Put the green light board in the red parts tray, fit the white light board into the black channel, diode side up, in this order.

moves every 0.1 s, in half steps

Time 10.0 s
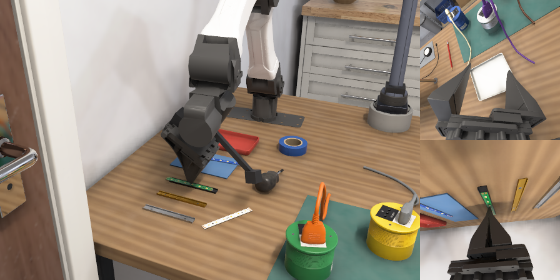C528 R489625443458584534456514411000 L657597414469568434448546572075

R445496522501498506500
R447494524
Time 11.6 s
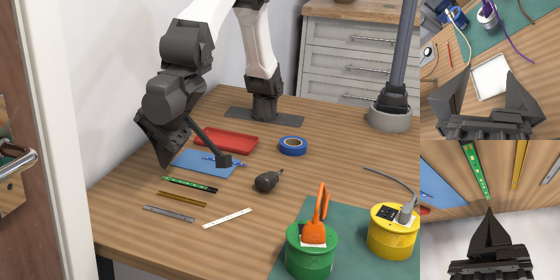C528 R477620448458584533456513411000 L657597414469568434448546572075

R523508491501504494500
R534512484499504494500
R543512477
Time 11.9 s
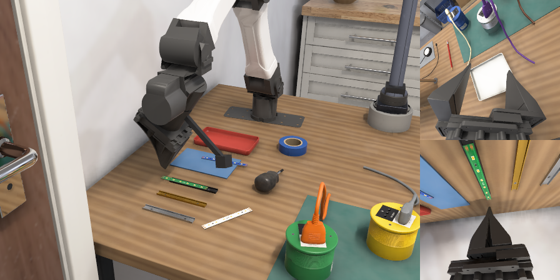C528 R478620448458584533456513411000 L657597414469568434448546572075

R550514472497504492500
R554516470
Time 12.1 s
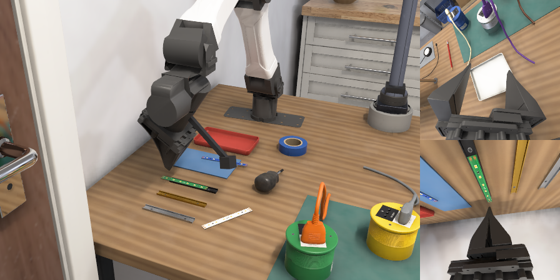C528 R480620447459585533456513411000 L657597414469568434448546572075

R552516472499502492500
R547514473
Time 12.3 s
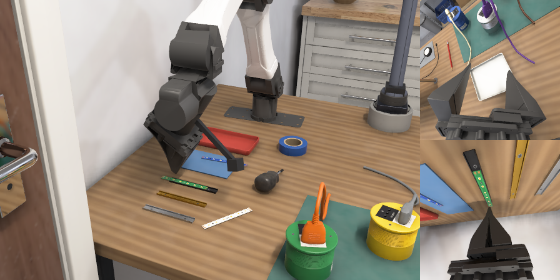C528 R484621445460586533456513411000 L657597414469568434448546572075

R543512475
R535510478
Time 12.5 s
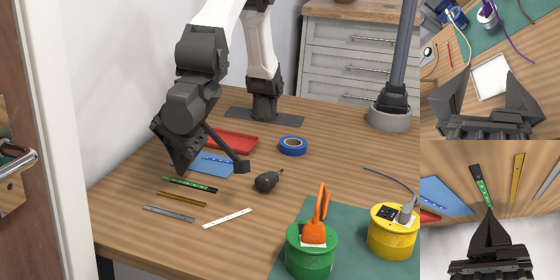C528 R487622443461586532456513411000 L657597414469568434448546572075

hold
hold
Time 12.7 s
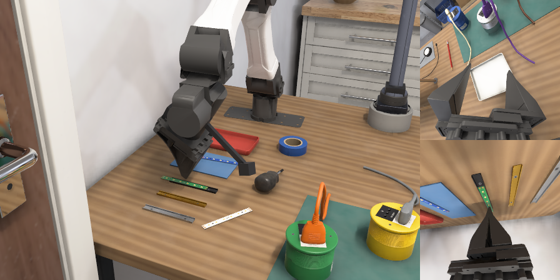C528 R488622442461586532456513411000 L657597414469568434448546572075

hold
hold
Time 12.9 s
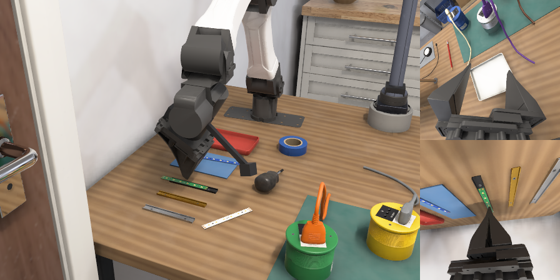C528 R489622442461586532456513411000 L657597414469568434448546572075

hold
R504512496502500500500
R502518498504498504500
R502526504507496505500
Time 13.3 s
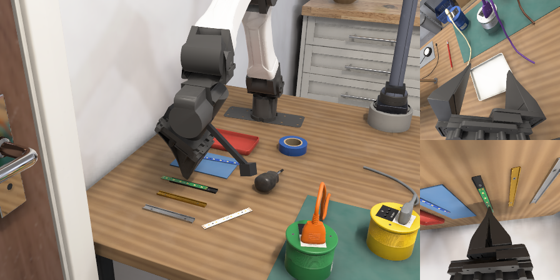C528 R489622442461586532456513411000 L657597414469568434448546572075

R501530510509494505500
R488524515507496505500
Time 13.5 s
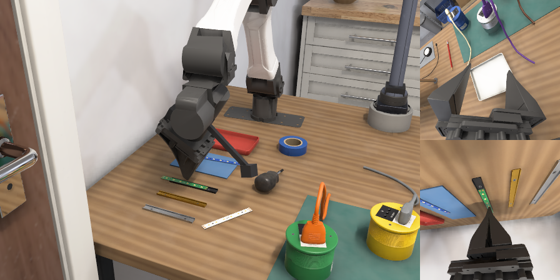C528 R489623442460586532456513411000 L657597414469568434448546572075

R475516521505498507500
R461508524
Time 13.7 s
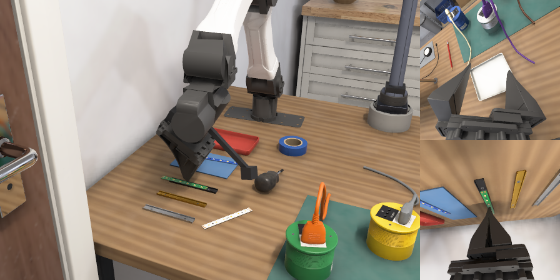C528 R488624443459585533456514411000 L657597414469568434448546572075

R451502524
R444500528501500506500
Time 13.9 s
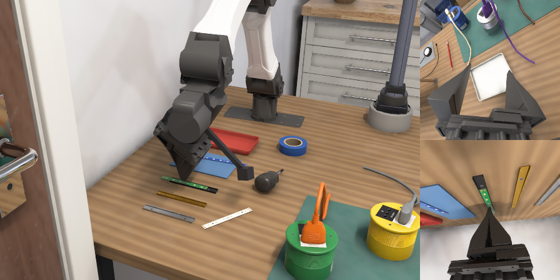C528 R486624444459585534456514411000 L657597414469568434448546572075

R446494528
R457480519500498504500
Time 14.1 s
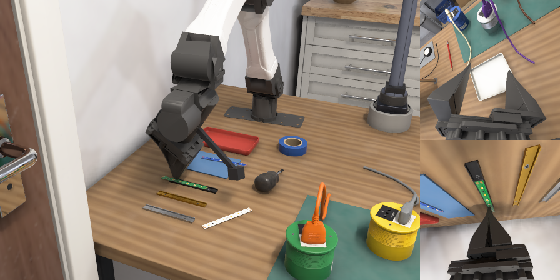C528 R483625446459584535455515412000 L657597414469568434448546572075

R467464508496496504500
R470454502
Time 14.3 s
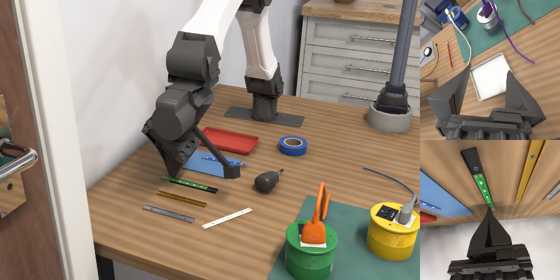C528 R481624447459584535455516412000 L657597414469568434448546572075

R470448502492496503500
R468448502492498503500
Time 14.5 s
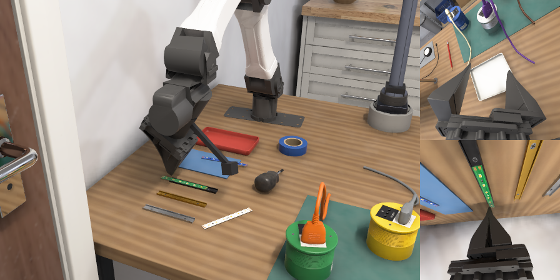C528 R480623448459585534456515411000 L657597414469568434448546572075

R468454500
R474462501494500503500
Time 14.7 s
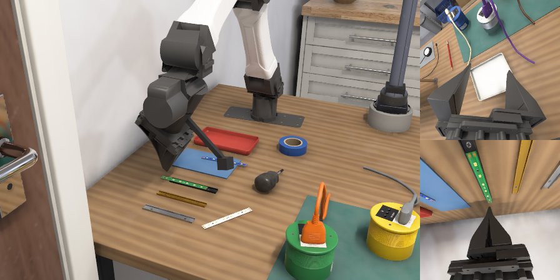C528 R478621448459585533456513411000 L657597414469568434448546572075

hold
hold
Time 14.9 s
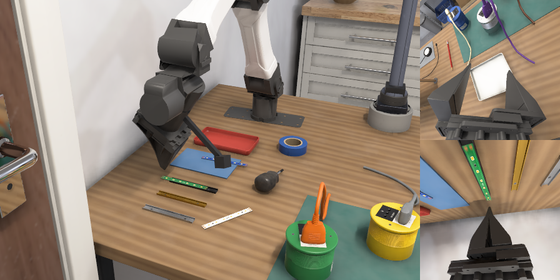C528 R477620448459585533456513411000 L657597414469568434448546572075

R492476499
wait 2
R500502498496500498526
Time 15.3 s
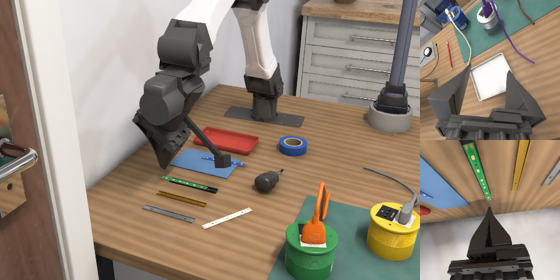C528 R477620448459585533456514411000 L657597414469568434448546572075

R506526499497500492500
R510542501499502490500
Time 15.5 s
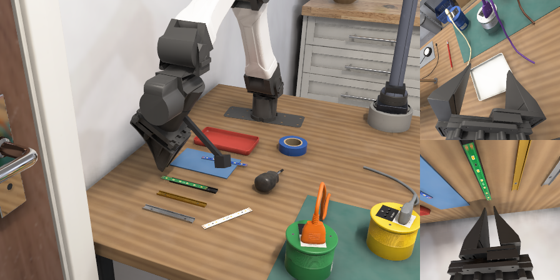C528 R477620448459585533456514411016 L657597414469568434448546572075

R512552501499502488500
R511556505501502488500
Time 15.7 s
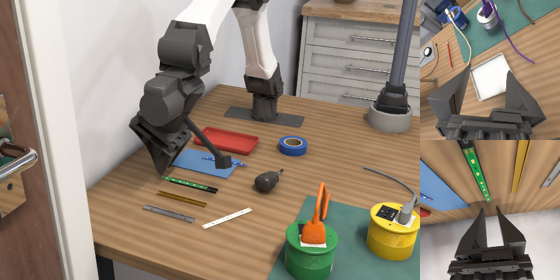C528 R478621448460586532456513411026 L657597414469568434448546572075

R509554507503502488500
hold
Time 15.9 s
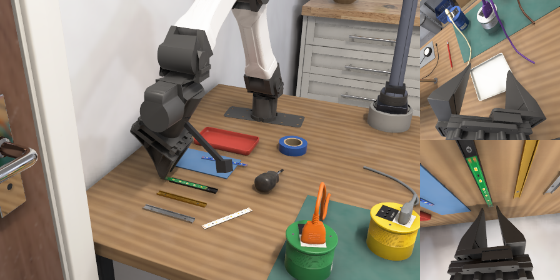C528 R479624448462586533456514411026 L657597414469568434448546572075

hold
hold
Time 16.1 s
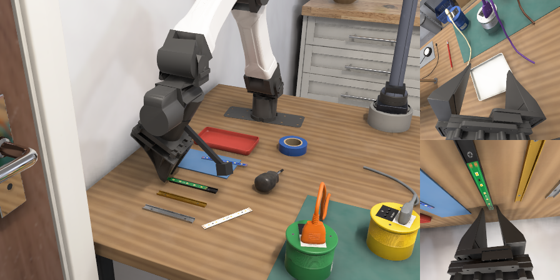C528 R479625448463587533456515411026 L657597414469568434448546572075

hold
hold
R501524506502500496482
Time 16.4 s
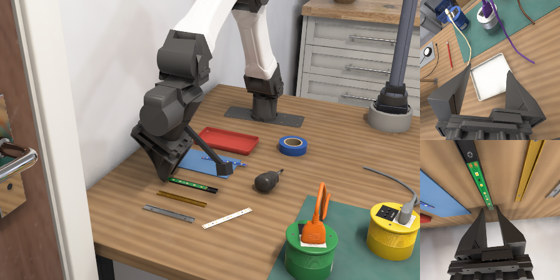C528 R479625448463587533456515411024 L657597414469568434448546572075

hold
hold
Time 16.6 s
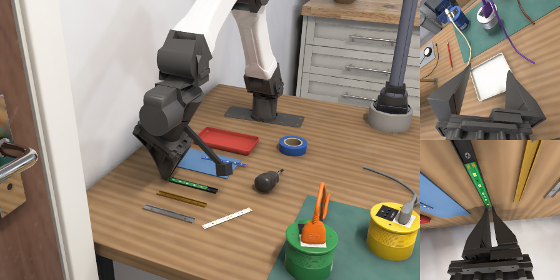C528 R479626447462587532456514411009 L657597414469568434448546572075

R503522508503500494497
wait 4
R503496508502500496500
R503472508500500498500
R505450511498500500500
R508430517496500502500
R516418534494500501500
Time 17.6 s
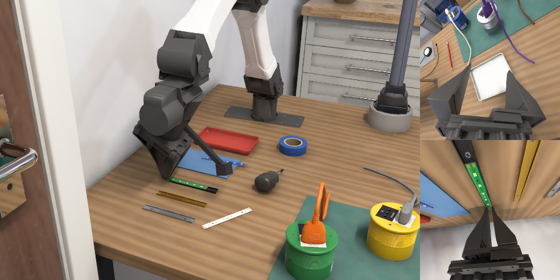C528 R479625448462587532456514411009 L657597414469568434448546572075

R526414555494500503500
R540428585
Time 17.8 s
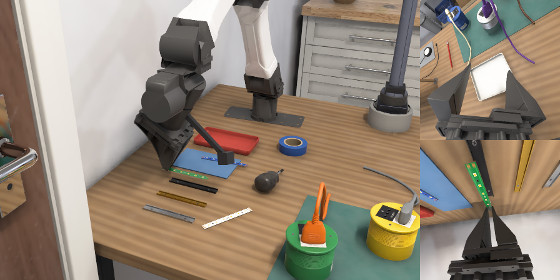C528 R480619449461587530456511411009 L657597414469568434448546572075

R557454617
R573480648503500494500
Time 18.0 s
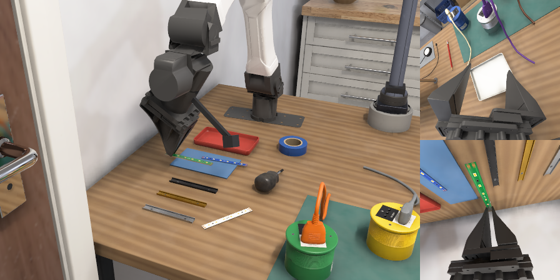C528 R482615452460587528456508411009 L657597414469568434448546572075

R578496656
R577504650
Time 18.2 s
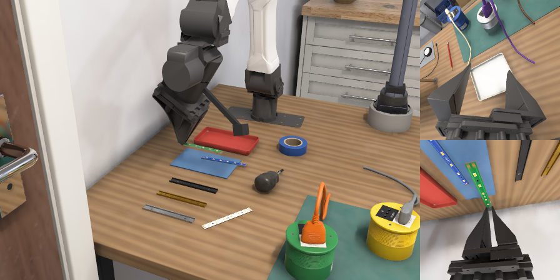C528 R488614465461587530456511411009 L657597414469568434448546572075

R571510631496500498500
R560520610
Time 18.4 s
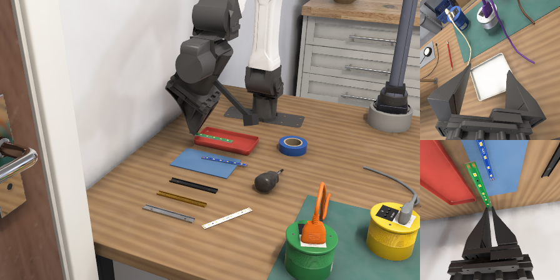C528 R492614473462587531456512411009 L657597414469568434448546572075

R548530590496502498500
R536532569
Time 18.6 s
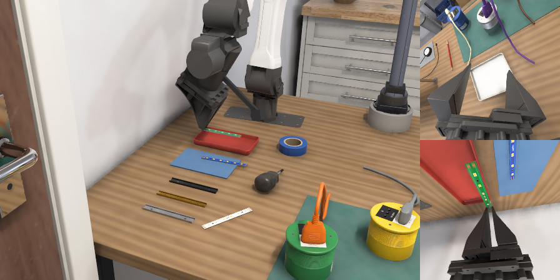C528 R498615483462587530456512411009 L657597414469568434448546572075

R527532547498502498500
R515524526498500498500
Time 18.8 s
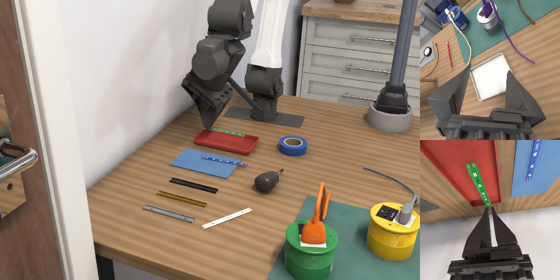C528 R500617487463587531455513411009 L657597414469568434448546572075

hold
R502508500
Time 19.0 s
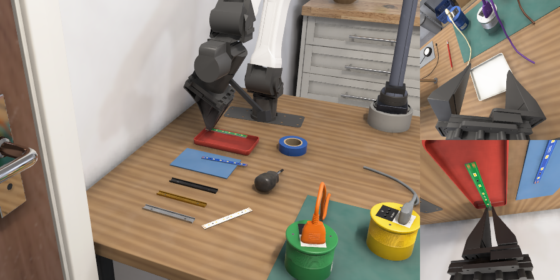C528 R501619489463587532455514412009 L657597414469568434448546572075

hold
hold
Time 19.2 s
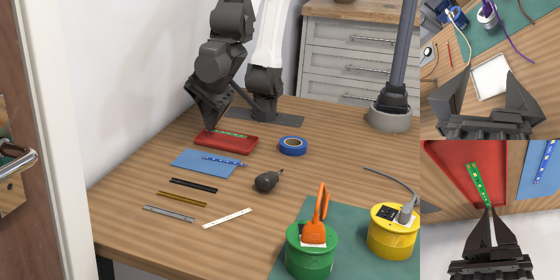C528 R501619489463587532455513411009 L657597414469568434448546572075

hold
R500514496496502500500
R499524494
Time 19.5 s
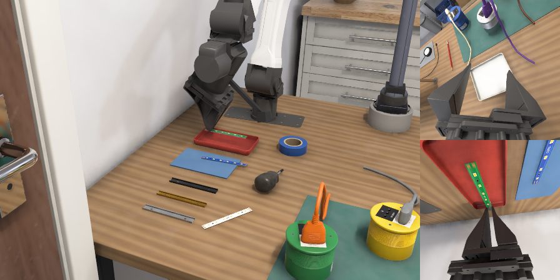C528 R501619489463587531455513411009 L657597414469568434448546572075

R500536498498502498500
R504544502501500494500
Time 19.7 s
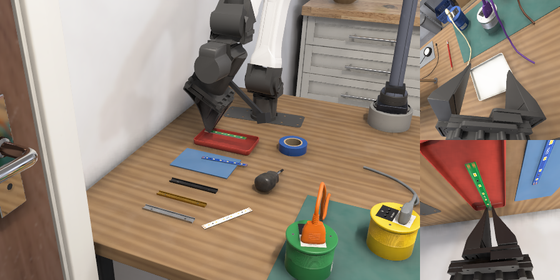C528 R501620489462587531455512411009 L657597414469568434448546572075

R505544507503500494500
R505536507503500494500
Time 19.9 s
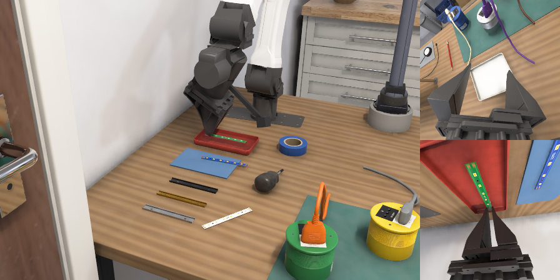C528 R501623489463587532455513412009 L657597414469568434448546572075

R504526504
hold
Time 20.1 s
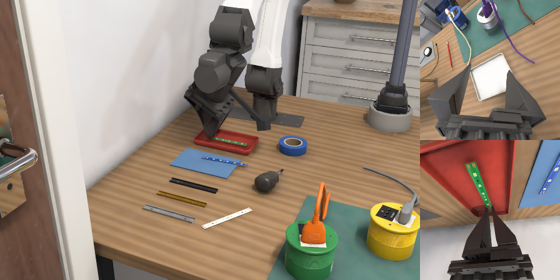C528 R501624489464587532456514412009 L657597414469568434448546572075

hold
R502512502500500496506
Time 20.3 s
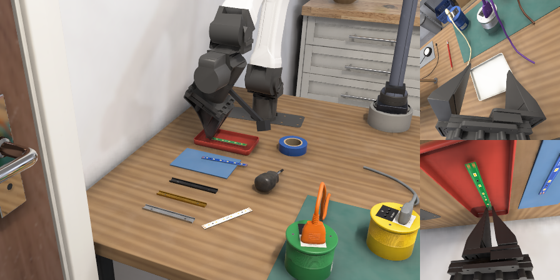C528 R501624489464587532456514411009 L657597414469568434448546572075

R502512502
hold
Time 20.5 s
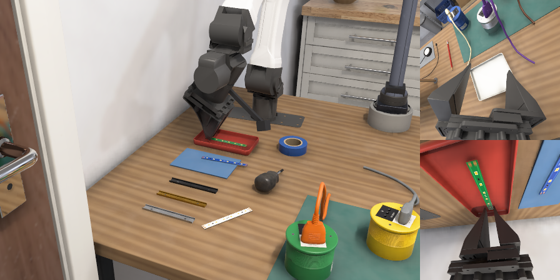C528 R501624489464587532456514411015 L657597414469568434448546572075

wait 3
R503494506500500496500
R505474507503496494500
R505452495501490494500
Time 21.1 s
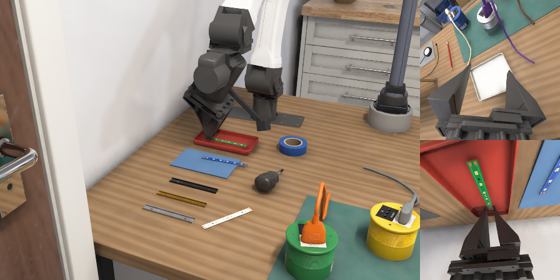C528 R501625490464587532456515411015 L657597414469568434448546572075

R503432472498482496500
R497428427492470499500
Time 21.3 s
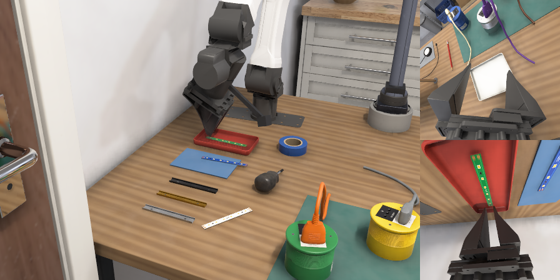C528 R501622490464588533458516411015 L657597414469568434448546572075

R493436384490458503500
R499456351490446501500
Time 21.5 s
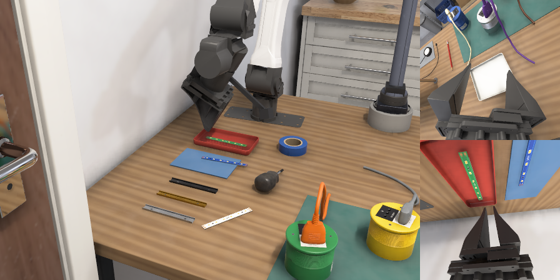C528 R500616484461588527464512408015 L657597414469568434448546572075

R506478330496438500500
R505492317496432498500
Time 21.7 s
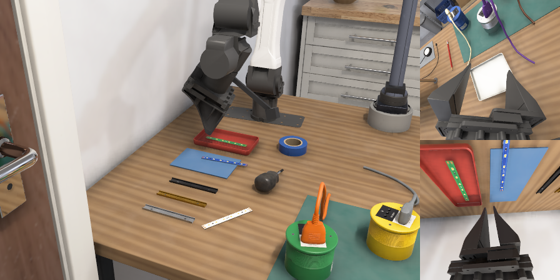C528 R500614472457588520479512403015 L657597414469568434448546572075

R505500307494430499500
R503500303492428499500
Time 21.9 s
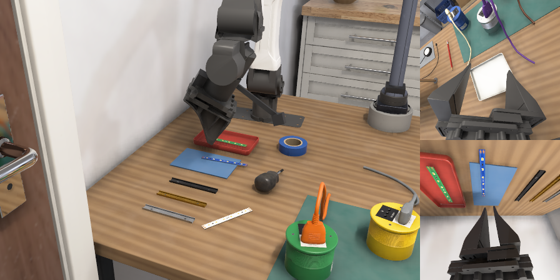C528 R501614460455588514493512401015 L657597414469568434448546572075

R504502299490426499500
R504504297490426499500
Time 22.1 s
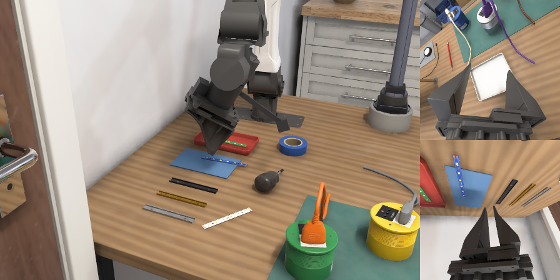C528 R500613448454588506507510401015 L657597414469568434448546572075

R504506297488426499500
R499508301486430500500
